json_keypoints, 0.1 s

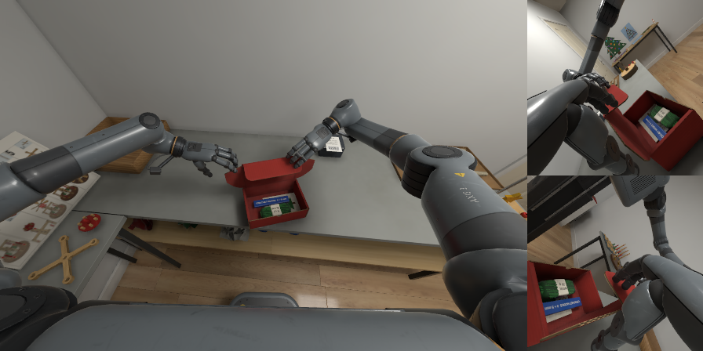R 587 -129 993, -3 51 -86, -75 55 35, 87, tips 17 -5 124, 28 98 125, 6 99 125, -17 99 121. L 512 156 1006, 9 -40 -91, 1 92 -40, 87, tips 17 5 124, 28 -98 125, 6 -99 125, -17 -99 121. Base. Head 1 52. Camera 125 2 1469, 62 1 -78, 2 -100 0
{"right": {"points": [590.2, -189.8, 1096.5, 627.3, -158.6, 974.4, 546.4, -99.2, 1012.1], "thumb": [16.6, -5.4, 123.7], "index": [28.3, 98.1, 124.6], "middle": [5.6, 98.5, 124.6], "ring": [-17.2, 98.6, 120.8]}, "left": {"points": [501.2, 203.7, 1115.6, 512.5, 204.6, 984.8, 511.0, 106.8, 1027.5], "thumb": [17.1, 4.8, 123.8], "index": [28.3, -98.3, 124.9], "middle": [5.6, -98.6, 124.7], "ring": [-17.2, -98.8, 121.0]}, "base": [0.0, 0.0, 0.000], "head": [0.020, 0.899]}

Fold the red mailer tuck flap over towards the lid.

{"right": {"points": [591.5, -190.1, 1095.5, 628.3, -158.6, 973.7, 549.1, -99.6, 1010.6], "thumb": [16.7, -5.7, 123.6], "index": [28.1, 94.7, 125.4], "middle": [5.6, 98.7, 124.6], "ring": [-17.3, 98.4, 120.8]}, "left": {"points": [543.8, 204.7, 1120.6, 556.3, 202.9, 989.8, 549.3, 105.8, 1034.3], "thumb": [16.3, 5.0, 123.5], "index": [27.9, -97.9, 124.8], "middle": [5.6, -98.3, 124.8], "ring": [-17.7, -98.6, 121.1]}, "base": [0.1, 0.0, 0.000]}
